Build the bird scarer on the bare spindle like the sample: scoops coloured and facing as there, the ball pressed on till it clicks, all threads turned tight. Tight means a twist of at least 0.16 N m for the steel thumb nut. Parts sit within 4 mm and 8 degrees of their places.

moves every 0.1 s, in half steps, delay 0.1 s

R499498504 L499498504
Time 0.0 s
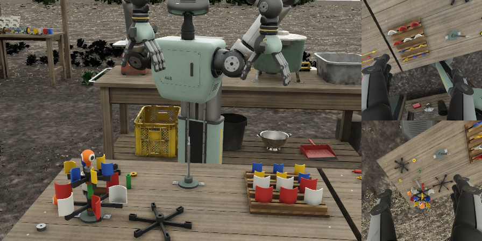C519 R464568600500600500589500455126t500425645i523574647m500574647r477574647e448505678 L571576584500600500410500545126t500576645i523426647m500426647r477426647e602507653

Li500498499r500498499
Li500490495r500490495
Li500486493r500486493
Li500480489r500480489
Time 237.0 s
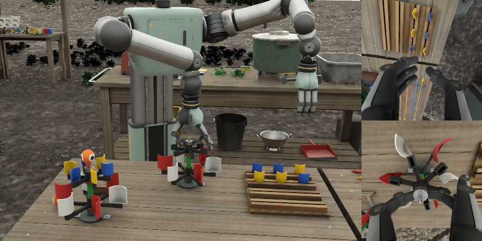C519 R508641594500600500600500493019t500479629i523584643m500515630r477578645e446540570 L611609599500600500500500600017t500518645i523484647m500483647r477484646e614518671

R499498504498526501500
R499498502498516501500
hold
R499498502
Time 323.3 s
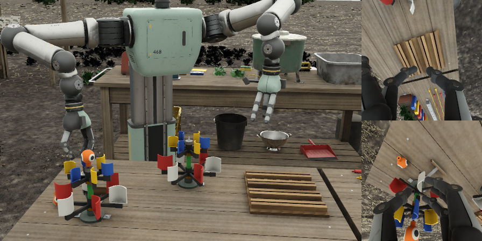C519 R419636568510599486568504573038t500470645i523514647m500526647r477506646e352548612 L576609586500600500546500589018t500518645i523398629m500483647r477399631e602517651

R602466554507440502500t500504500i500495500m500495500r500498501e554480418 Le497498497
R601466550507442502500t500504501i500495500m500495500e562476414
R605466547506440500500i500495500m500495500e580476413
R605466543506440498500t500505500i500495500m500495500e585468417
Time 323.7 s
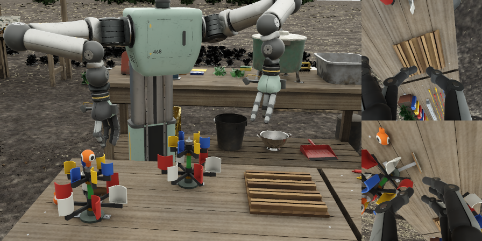C519 R438630578511599494535502594030t500474645i523510647m500522647r477505647e361544599 L576609586500600500546500589018t500518645i523398629m500483647r477399631e602516651

R606468539506440498500t500505500i500496500m500495500e595458421
R607468534505440496500t500506500m500495500e606458430
R611468533506440494500t500505500m500495500e607464440
R609466527506442494500t500505500m500495500
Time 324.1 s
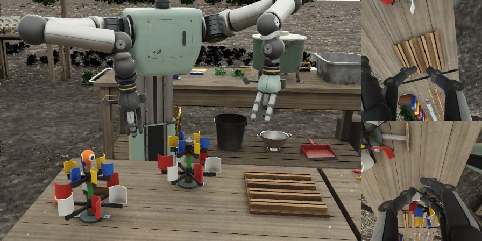C519 R461624587512599503490498599019t500480645i523505647m500516647r477504647e382536582 L576609586500600500546500589018t500518645i523398629m500483647r477399631e602516651

R610468525506442492500t500505500m500495500
R611468520505440490500t500505500m500495500
R608470517505442488500t500505500m500495500
R605476516503446489500t500505500m500495500
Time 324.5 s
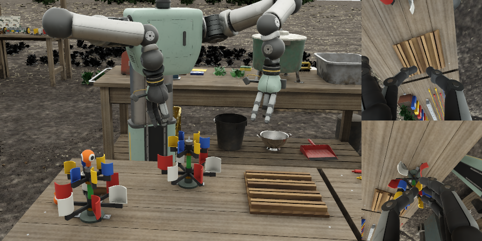C519 R485617592513598513447496585008t500485645i523504647m500511647r477504647e405531573 L577609586500600500546500589018t500518645i523398629m500483647r477399631e602516652

R598484514503452489500t500505500m500495500e595488490
R570504510503464491500t500505500e567498494
R537520505500480494500t500505500
R511518503t500504498i500498499m500497499r500498499
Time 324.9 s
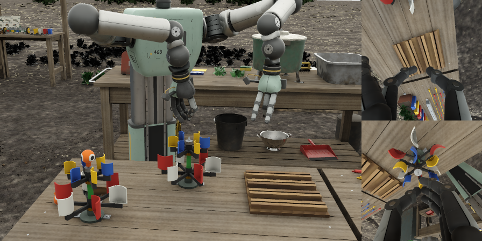C519 R505614595514597521421498561000t500490645i523504647m500506647r477504647e424528570 L577609586500600500546500589018t500518645i523398629m500483647r477399631e602516652

Rt500508496i500496498m500494497r500496498
Rt500503498i500498499m500496498r500498499
hold
Rm500496499
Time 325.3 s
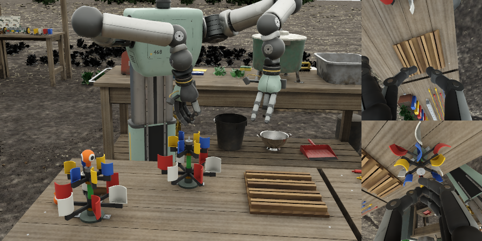C519 R507616595515597520419500558000t500492644i523502645m500506647r477502645e425530570 L577609586500600500546500589018t500518645i523398629m500483647r477399631e602516652

hold
R499500502
R497500503
hold
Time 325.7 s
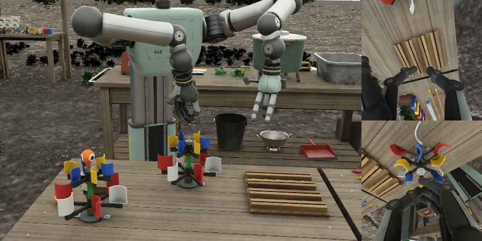C519 R507616595515597520419500559000t500492645i523502645m500506647r477502645e425530570 L577609586500600500546500589018t500518645i523398629m500483647r477399631e602516652

hold
hold
R498504501
R498510501
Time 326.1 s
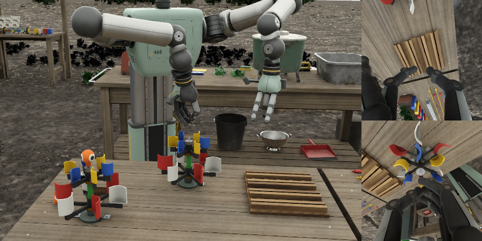C519 R507616595515597520419500559000t500492645i523502645m500506647r477502645e425530570 L577609586500600500546500589018t500518645i523398629m500483647r477399631e602516652

R499512502t500502499m500497499
R499508502
hold
hold
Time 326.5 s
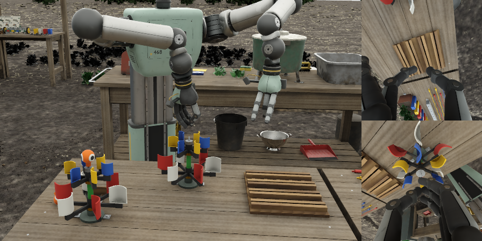C519 R507619595515597521419500559000t500492645i523502645m500506647r477502645e426531569 L577609586500600500546500589018t500518645i523398629m500483647r477399631e602516652

hold
Rt500499501i500506503m500499500r500506503
Rt500486505i500527508m500517505r500527508
Rt500460507i500563504m500533506r500568503
Rt500445503i500580491m500556501r500584488
Rt500448498i500567483m500553496r500575476
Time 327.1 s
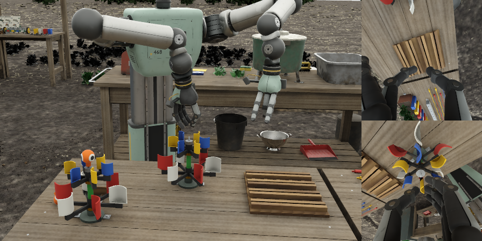C519 R507619595515597520419500559021t500480649i523526653m500519652r477527654e426531569 L577609586500600500546500589018t500518645i523398629m500483647r477399631e602516652

Ri500546478m500538493r500539481
Rt500478493m500519494r500518487
R499500502t500488495i500513490m500508497r500508493
Ri500506495
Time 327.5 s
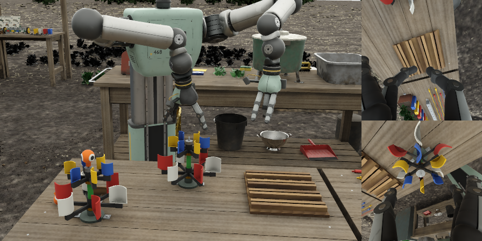C519 R507619595515597520419500559124t500430647i523598633m500572647r477598633e426531569 L577609586500600500546500589018t500518645i523398629m500483647r477399631e602516652

R492500502t500500498m500498499
R484502501501506502500t500505499m500493500
R471506501501512502500t500508500m500490500
R459508502499516502500t500510500m500490500
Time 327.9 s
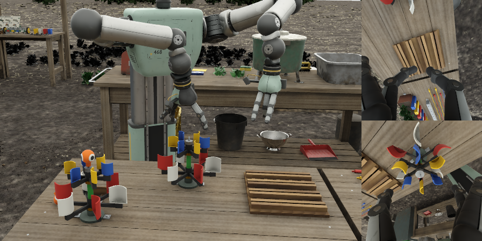C519 R505619595515597520421499561121t500430645i523603629m500569647r477602629e423532569 L577609586500600500546500589018t500518645i523398629m500483647r477399631e602516652

R448510501499520504500t500510500m500490500
R437514500500524506500t500508500m500489500
R429516499498528507500t500507500m500489500
R424518498498530507500t500506500m500489500
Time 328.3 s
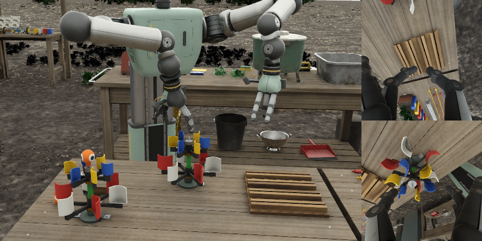C519 R495622594515597518430497571101t500439645i523603629m500558647r477602629e415534570 L577609586500600500546500589018t500518645i523398629m500483647r477399631e602516652

R422518499497532505500t500506500m500489500e430508517
R422518497497534505500t500507500m500489500
R421518495497534505500t500508500m500489500
R422518497500532506500t500509500m500489500
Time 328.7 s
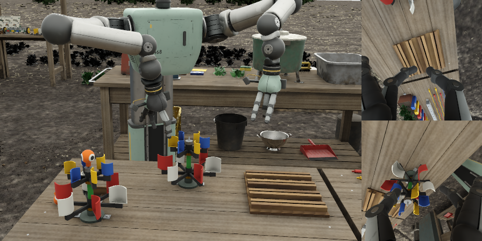C519 R479626593515598513449496586081t500445646i523603629m500545647r477602629e399536574 L577609586500600500546500589018t500518645i523398629m500483647r477399631e602516652

R423518494500532506500t500509499m500488499
R424518490497534505500t500509499m500488499
R424518490497534503500t500509500m500488500
R425518487497532503500t500509500m500496500
